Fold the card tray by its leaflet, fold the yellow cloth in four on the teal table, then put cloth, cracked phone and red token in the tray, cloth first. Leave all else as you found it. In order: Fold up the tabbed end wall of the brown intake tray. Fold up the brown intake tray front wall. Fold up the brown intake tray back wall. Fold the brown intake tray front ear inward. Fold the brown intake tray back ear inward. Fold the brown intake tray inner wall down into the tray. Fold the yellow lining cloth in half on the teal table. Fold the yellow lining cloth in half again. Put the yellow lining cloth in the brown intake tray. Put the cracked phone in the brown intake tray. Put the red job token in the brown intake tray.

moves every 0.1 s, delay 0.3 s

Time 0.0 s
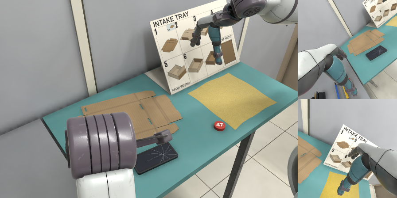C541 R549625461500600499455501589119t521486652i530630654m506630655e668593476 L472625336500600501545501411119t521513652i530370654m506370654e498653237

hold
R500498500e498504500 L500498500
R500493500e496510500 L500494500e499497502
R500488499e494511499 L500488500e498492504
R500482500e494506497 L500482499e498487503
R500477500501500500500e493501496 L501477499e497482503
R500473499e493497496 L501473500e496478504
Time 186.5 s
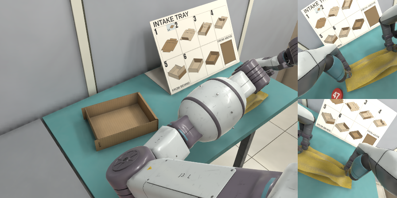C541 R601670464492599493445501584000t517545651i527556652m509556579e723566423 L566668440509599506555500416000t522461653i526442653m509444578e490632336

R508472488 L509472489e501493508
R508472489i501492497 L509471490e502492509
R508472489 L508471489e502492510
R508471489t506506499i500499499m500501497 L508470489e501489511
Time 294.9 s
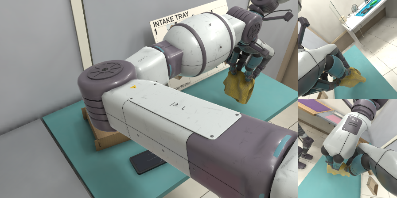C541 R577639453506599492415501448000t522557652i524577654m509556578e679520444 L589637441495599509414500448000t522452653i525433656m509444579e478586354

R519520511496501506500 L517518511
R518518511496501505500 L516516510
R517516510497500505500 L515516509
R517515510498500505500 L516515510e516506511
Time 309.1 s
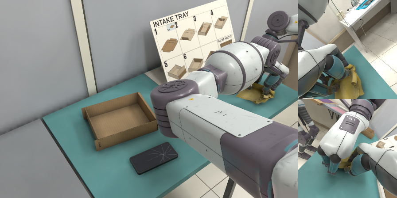C541 R606671474505599491415500448000t522555652i522587654m508554592e709596429 L621669461496599510414502448000t521455653i524430656m509445593e513609369

Rm500500496 Lt502484495i503518494m500501496
Rm500500496 Lt502479493i503521492
Rm500500496 Li503520492m500500496
Rm500500496 Li500520492m500500496
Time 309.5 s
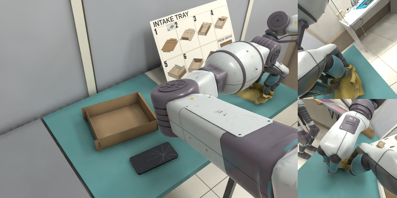C541 R606672474505599491415500448000t522560651i523581653m509554586e709596429 L620670461496599510414501448000t521454654i525434655m509445593e514609369

Rm500501497 Lm500500496
Lm500500496
Rm500501499 Lm500500496
Lm500500496
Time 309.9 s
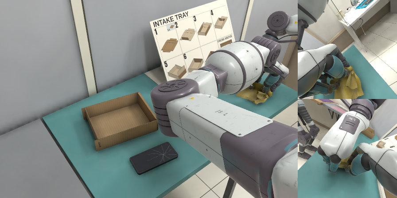C541 R606672474505599492415500448000t522560651i523581653m509554581e709596429 L620670461495599510414501448000t515453653i525436655m509446588e514609369

Lm500500496
Lm500499497
Lm500499498
Lm500498498
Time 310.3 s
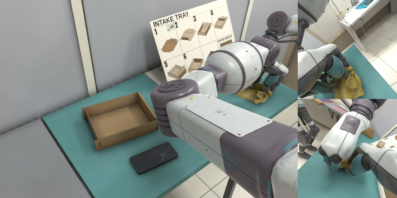C541 R606672474506599491415500448000t522560651i523581653m509556579e709596429 L620670462496599510415501448000t517452653i527436655m509446582e513609369

Lm500499499
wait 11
R501501501 L499502500
R500497500 L498498499
R499493499 L497493499
R497488498 L496489499
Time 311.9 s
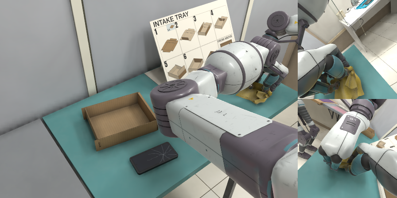C541 R606672474505599491415500448000t522560651i523581653m509556579e709596429 L620670462496599510415502448000t517452653i527436655m509444579e513609369

R496485496 L495486498
R495485496 L494485497
R494484496 L494483497
R493482495 L493481496
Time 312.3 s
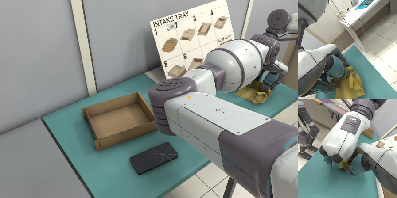C541 R606669474506599492415501448000t522560651i523581653m509556579e709595429 L619667461495599510414501448000t517452653i528436655m509444579e512607369

R492478494 L491478494e487487499
R489475493 L489476492e485485498
R487474492 L487474492
R485474491 L486473492
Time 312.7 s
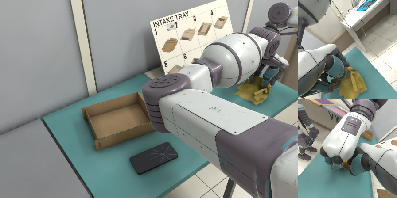C541 R603662472506599492415501448000t522560651i523581653m509556579e710592430 L616660460495599510414501448000t517452653i528436655m509444579e508604369

R485474491 L485474491
R485475491 L485473491
R484475490 L484474490e481480495
R482476489 L484476489e480476495
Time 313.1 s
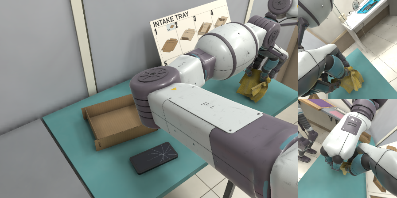C541 R599652469506599492415501448000t522560651i523581653m509556579e709591431 L611650457495599510414501448000t517452653i528436655m509444579e501598367

R481477488 L482476489e479473493
R480478488 L481477488e478475491
R479477487 L479477487e478480488
R480479487 L480479487e481488488
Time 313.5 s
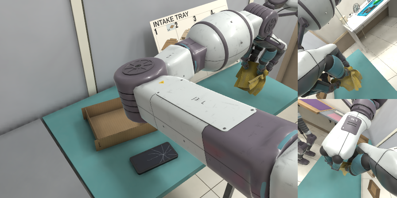C541 R591639464506599492415501448000t522560651i523581653m509556579e705591433 L604638452495599510414501448000t517452653i528436655m509444579e493591365

R487487492 L487486492e488493492
R495497497 L496496497e496498497
hold
hold
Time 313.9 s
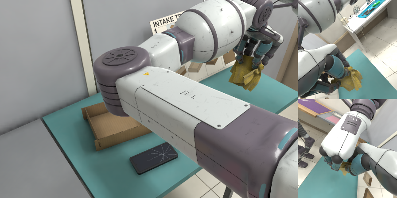C541 R583631460506599492415501448000t522560651i523581653m509556579e700593436 L596630448495599510414501448000t517452653i528436655m509444579e484582360

hold
R500500500
hold
hold
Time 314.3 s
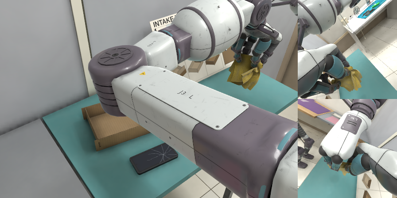C541 R581629458506599491415501448000t522560651i523581653m509556579e699593437 L594627446495599509414500448000t517452653i528436655m509444579e483581360

hold
hold
hold
hold
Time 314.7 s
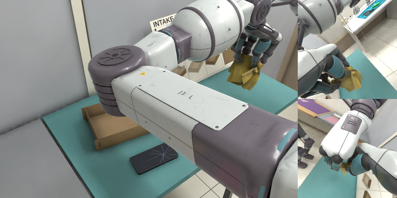C541 R581629458506599491415501448000t522560651i523581653m509556579e699593437 L594627446495599509414500448000t517452653i528436655m509444579e483581360

R483499498500501500500 L482500498
R467499497500502500500 L464499496500502500500
R457500495500503500500 L454499495500502499500
R457500495 L454500495500502499500e477500476
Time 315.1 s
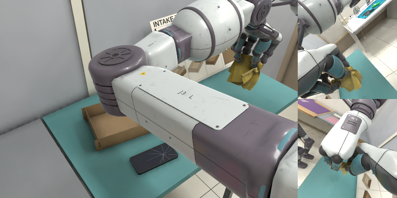C541 R581629458506599491415501448000t522560651i523581653m509556579e699593437 L594627446495599509414500448000t517452653i528436655m509444579e483581360

R459499494501502500500 L457500495500502500500e478499477
R461499494501503500500 L459499495500503500500e480499477
R461500493 L460500493499503500500
R460499493500502501500 L458499493499502500500
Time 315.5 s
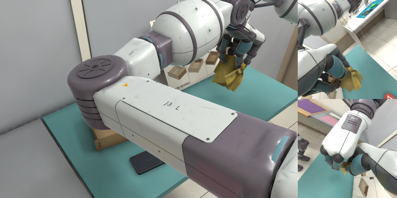C541 R565629457506599491413501450000t522560650i523581653m509556579e685600441 L577627445496599510413501450000t517452653i528436655m509444579e473582351

R460501492500503501500 L458501492499502500500
R461500492501503500500 L458500492500502500500
R461499491501502500500 L459499491500502500500e485499477
R462499490501502501500 L460500490500502500500e486498478
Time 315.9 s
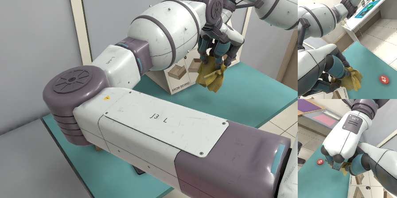C541 R549628454506599491412501453000t522560650i523581653m509556579e670605445 L560627443496599510411501454000t517452653i528436655m509444579e465583341

R462500489500502501500 L461499489499503500500e487499478
R462500489500503501500 L461500488e488500478
R462500488 L460500488500502501500e488500477
R462500487501502500500 L461501486500502500500e489500477
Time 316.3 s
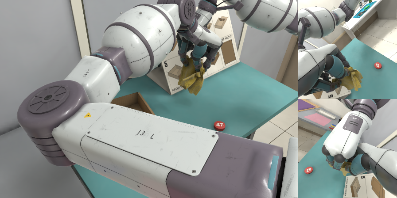C541 R532628451506599491410501457000t522560650i523581653m509556579e654608447 L542626440496599510410501457000t517452653i528436655m509444579e458583330

R463500486 L463500485
R463500485501501501500 L462499485
R463501485 L462501484
R463500485 L462501484e491498477
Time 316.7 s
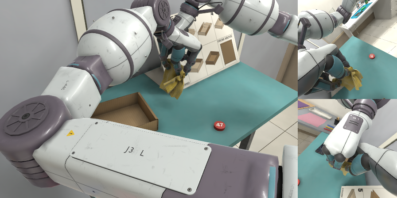C541 R516628446506599490409501459000t522560650i523581653m509556579e639609447 L525627435497599510408501460000t517452653i528436655m509444579e453584320

R463500485 L463500484e491496478
R462501485 L463500484e492497479
R462501485 L463501484e493499479
R463500484 L462501484e494498479
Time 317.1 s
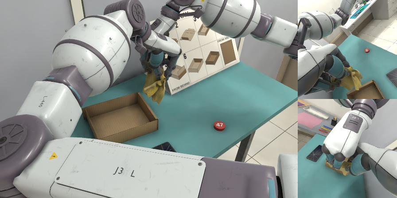C541 R500628440505599491408501460000t522560650i523581653m509556579e625610446 L509626429497599510408501460000t517452653i528436655m509444579e448584310

R463500484 L463501483
R463501484 L463500483
R463501483 L463501482
R463501482 L463501482e496497481
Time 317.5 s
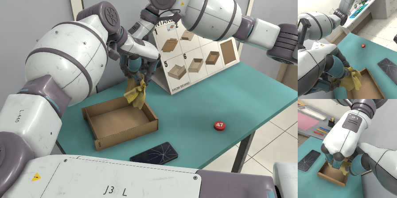C541 R483628434505599490408501460000t522560650i523581653m509556579e609609443 L493627422497599510408501460000t517452653i528436655m509444579e445583300

R462501482 L463501482e496495482
R462500482 L463500482e497496483
R463501482 L463501481e497498483
R466502482 L467501482e498498485
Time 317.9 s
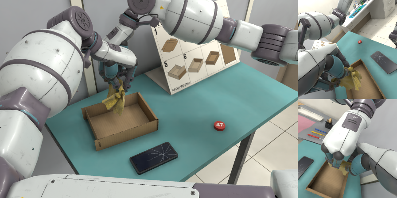C541 R467629427506599490408501460000t522560650i523581653m509556579e594607439 L477627415497599510408501460000t517452653i528436655m509444579e443583291

R479501489 L479501488
R492499497
R501501501 L501501500
hold
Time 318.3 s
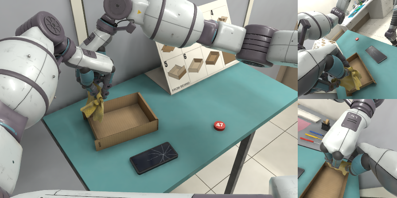C541 R451630419506599490408501460000t522560650i523581653m509556579e579604432 L461628408497599510408501460000t517452653i528436655m509444579e442582284

hold
hold
hold
hold
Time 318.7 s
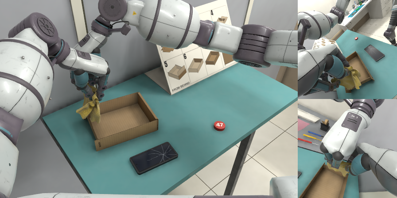C541 R450629418505599491408501460000t522560650i523581653m509556579e578604431 L459628407497599510408501460000t517452653i528436655m509444579e442582283

L500500501
hold
hold
hold
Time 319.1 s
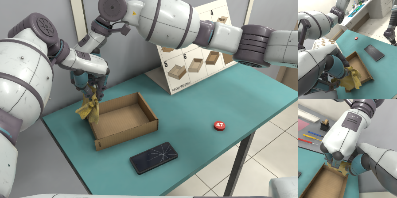C541 R449629418505599491408501460000t522560650i523581653m509556579e578604431 L459628407497599510408501460000t517452653i528436655m509444579e442582283

hold
hold
hold
R500508500 L500509499
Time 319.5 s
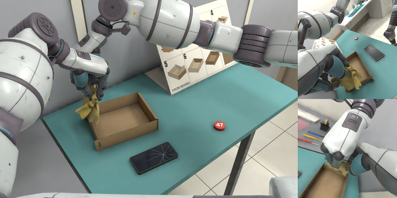C541 R449629418505599491408501460000t522560650i523581653m509556579e578604431 L459628407497599510408501460000t517452653i528436655m509444579e442582284

R499517500 L499517499
R499523500 L499522499
R499521500 L499521500
R500520500 L500521500
R502520500 L501520500e501505500
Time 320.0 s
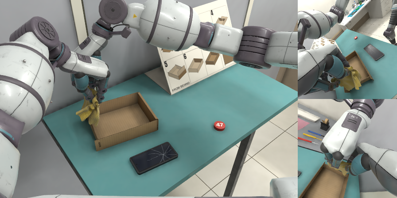C541 R449633418505599491408501460000t522560650i523581653m509556579e578605431 L459631407497599510408501460000t517452653i528436655m509444579e442584283

R507520503499500502500 L506519503
R513521506499500504500 L512520506
R519521508498500504500 L519521508
R522519510498501504500 L521520510
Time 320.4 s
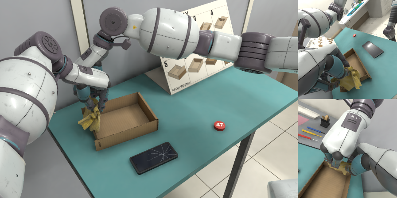C541 R449642418505599491408501460000t522560650i523581653m509556579e579609429 L459640407497599510408501460000t517452653i528436655m509444579e443587283

R522518509498501504500 L520518509
R519517508498500503500 L518516508
R517516507498500503500 L517516507
R516516507499500503500 L515515507e502504507
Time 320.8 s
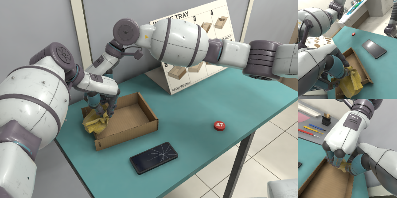C541 R455649421500599489408496461000t522560650i523581653m509556579e589617431 L465648409497599510408501460000t517452653i528436655m509444579e444591286

R516515507499500503500 L515514506
R515513507498500502500 L515513507
R515513507 L514513506
R514513506 L513512506
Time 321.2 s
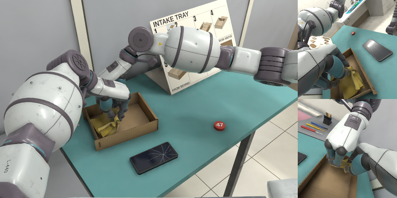C541 R464657424494599487408490461000t522560650i523581653m509556579e600623432 L473656413497599510408501460000t517452653i528436655m509444579e446595289

R513512505500500500500 L512512505
R513512505 L513512505
R512510505 L512511506500500501500
R511510505 L511509505
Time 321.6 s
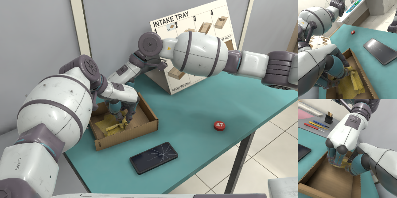C541 R470663427492599485408487462000t522560650i523581653m509556579e607627432 L479661416497599510408501460000t517452653i528436655m509444579e447597292

R507507503 L507506503
hold
hold
hold
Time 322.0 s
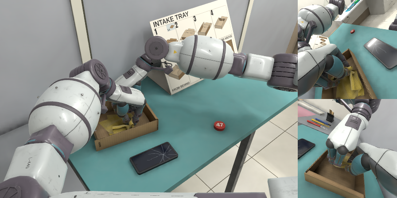C541 R475667429492599485408487462000t522560650i523581653m509556579e612629432 L484666418496599510408500460000t517452653i528436655m509444579e449600294

hold
R500500501
L501500501
L501500501
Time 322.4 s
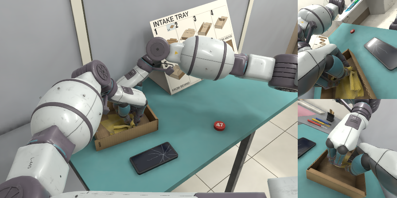C541 R476668429492599485408487462000t522560650i523581653m509556579e613629432 L485666418496599510408500460000t517452653i528436655m509444579e449600294

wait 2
Rt501505498i501492499m500500501 Lt506484495i500515494m500500501
Rt500491501i500497500m500499506 Lt505498498i498500498m500501506
Rt499475503i499504501m500499511 Lt505513500i496482501m500499509
Rt499471502i499507501m500500509 Lt505519501i496478501m500501511
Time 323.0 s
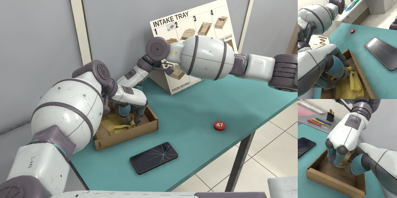C541 R476668429492599485408487462000t522560650i523581653m509556579e612629432 L485666418496599510408500460000t517452653i528436655m509444579e449600295

Rm500500507 Lt503519501i497479500m500501509
Rt500489500m500499504 Lt501510500i499491499m500501505
Rm500500503 Lt500503500i500498499
hold
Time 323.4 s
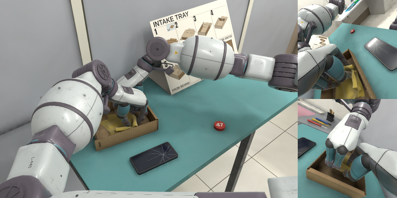C541 R476668429492599485408487462014t521535653i523585654m509555589e612629432 L485666418496599510408500460014t521466653i523418656m509445589e449600295

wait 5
R499500499
L499500500
hold
R499499500501500499500 L499499499
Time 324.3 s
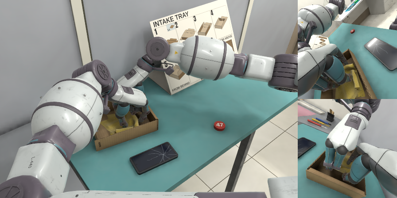C541 R476668429492599485408487462021t521529653i522587654m509555592e612629432 L485666418496599510408500460022t521471653i523413655m509445593e449600295

R498499500501500498500 L499499499
R498498499 L498498499
R499499499500500498500
R499497500501500498500 L499497500
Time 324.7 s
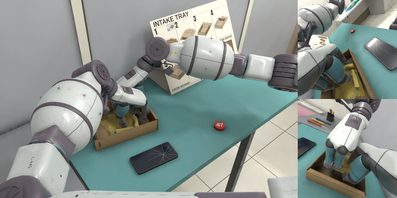C541 R475668429493599486408488462021t521529653i522587654m509555592e612629432 L485666418496599510408500460022t521471653i523413655m509445593e449600295

R499494500501500498500 L500494500
R500490500501500498500 L500489500
R500486500501500498500 L500486500e497491500
R499484500 L500484500e497490500
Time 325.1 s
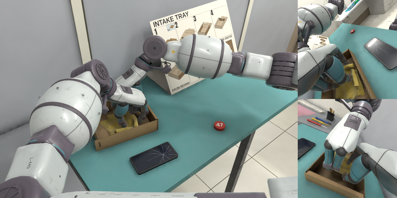C541 R475667429495599486408490462021t521529653i522587654m509555592e610628433 L484666418496599510408500460022t521471653i523413655m509445593e449600294

R499483500 L500483500e497492500
R500482500 L500483500e497493500
R500479500 L500480501e497491500
R500477500 L500477501e497490500
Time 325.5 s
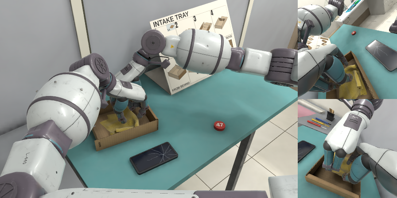C541 R475662429498599488408494461021t521529653i522587654m509555592e609625434 L484660418496599510408500460022t521471653i523413655m509445593e448597294

R500476500 L500476500e497490500
R500482500 L500481500e498492500
R499490500 L500489501
R500499500
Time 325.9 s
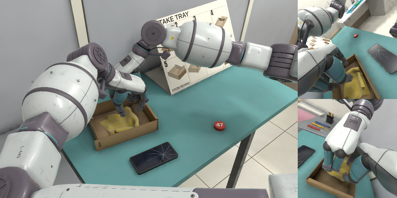C541 R475653429498599488408493461021t521529653i522587654m509555592e608622436 L484651418496599510408500460022t521471653i523413655m509445593e446593294

hold
hold
hold
hold
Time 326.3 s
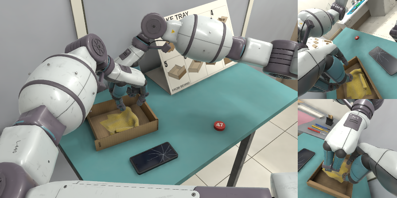C541 R475648429498599488408494461021t521529653i522587654m509555592e607620437 L484646418496599510408500460022t521471653i523413655m509445593e446591294

Lt500504501i499494501
Lt500517502i499480502
Lt500531501i499468500
Lt500535498i500469498
Lt500526496i500477496
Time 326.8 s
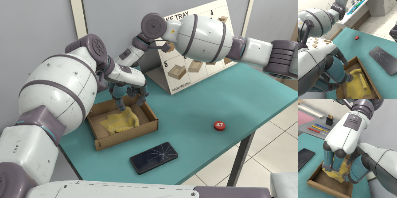C541 R475648429498599488408494461021t521529653i522587654m509555592e607619437 L484646418496599510408500460024t521472654i522412655m509445593e446591294

hold
hold
hold
hold
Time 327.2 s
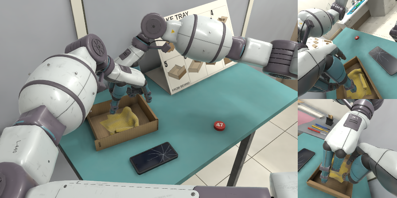C541 R475648429498599488408494461021t521529653i522587654m509555592e607619437 L484646418496599510408500460074t521505654i521378655m509445593e446591294

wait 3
Ri500502501m500500501
Rt500492502i501511502m499501512
Rt500477502i501521502m498511535
Rt500467500i504531500m496544555
Rt501467497i504528498m497570547
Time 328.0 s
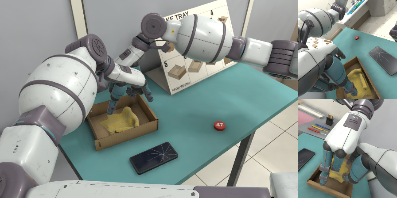C541 R475648429498599488408494461022t521529653i522587655m509555592e607619437 L484646418496599510408500460085t521514652i521372653m509445593e446591294

Ri506518497m499562524
Rt500489498i504510498
Rm501512499
hold
